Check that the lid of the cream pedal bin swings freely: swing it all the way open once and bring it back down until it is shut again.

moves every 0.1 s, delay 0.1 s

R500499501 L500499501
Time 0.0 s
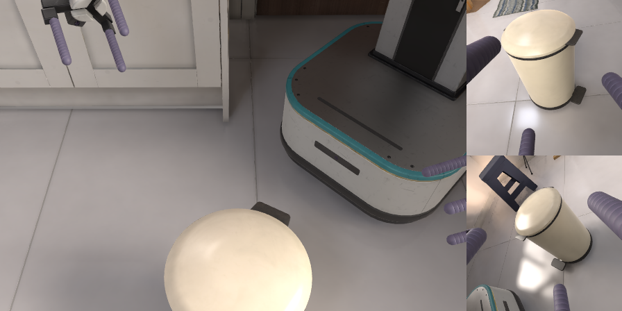C551 R442631413536536414410488457116e490548439 L579653347409539491489497599116e719578376

L495499502498500498500
L486499504495501494500
L478499507492502490500
L471499510491503487500
L470499510491503487500
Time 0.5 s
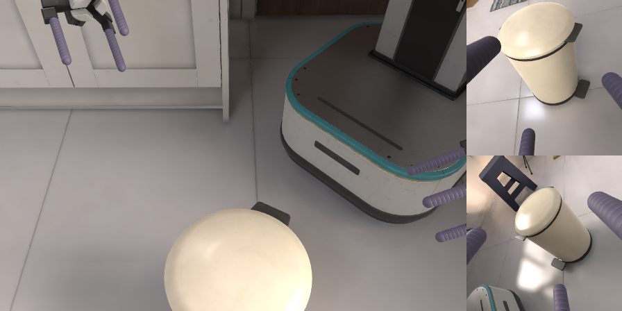C551 R442631413536536414410488457116e490548439 L572653349413548489492507599116e715576368

L473500510491502487500
L475500509491502488500
L475500509491502489500
Re500501500 L475500508491502489500e447488463
L475501508491502488500e444492467
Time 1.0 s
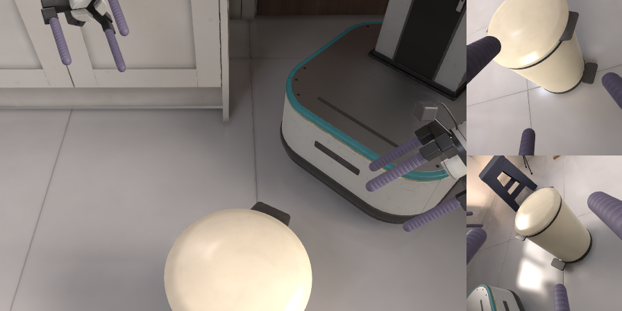C551 R442631413536536414410488457116e490548439 L556653353426565483500525597116e692568344

L474502509491502488500e440496471
L473502509490502488500e437497475
L473503509490502487500e435501480
L473504508490502487500e435503485
Re500502499 L473506508490502487500e437506491
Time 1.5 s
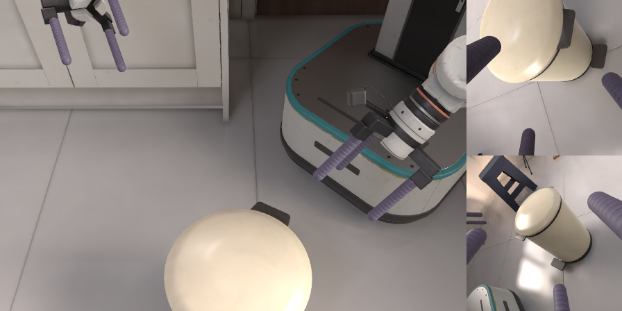C551 R442631413536536414410488457116e490547439 L541655358442577473512541591116e659566330

L472506507490502487500e437508496
L472508506490502486500e438512501
L472510505490503486500e440513506
L473512504490503487500e441507510
L475513503490502487500
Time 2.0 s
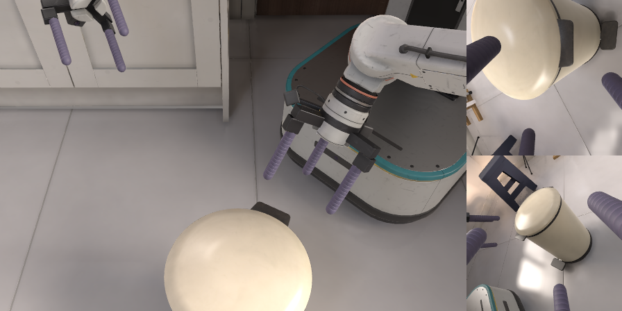C551 R442631413536536414410488457116e490547439 L525660362461583461529552581116e624571329

L479512502491502489500
L484510500493502492500
L491505499496501495500
hold
L501499500
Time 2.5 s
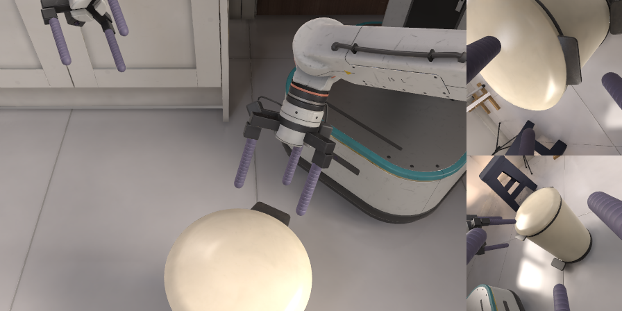C551 R442631413536536414410488457116e490547439 L516666362474583451540556573116e601570336

hold
R501499500
hold
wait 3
L495518491497500502500
L490534483495500503500
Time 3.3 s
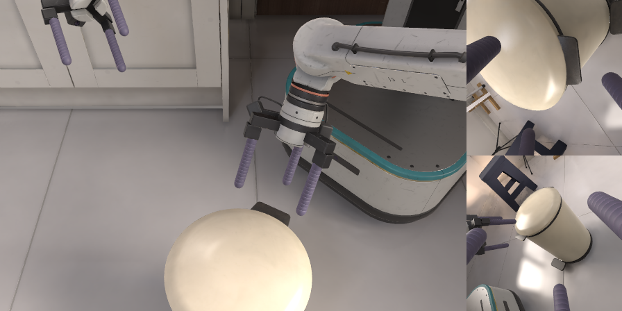C551 R442631413536535414410488457116e490547439 L516667361473583451540556572116e601570336

L490533480495500503500
L491521482496500503500
L493509487
L496500492499500501500
L498488496
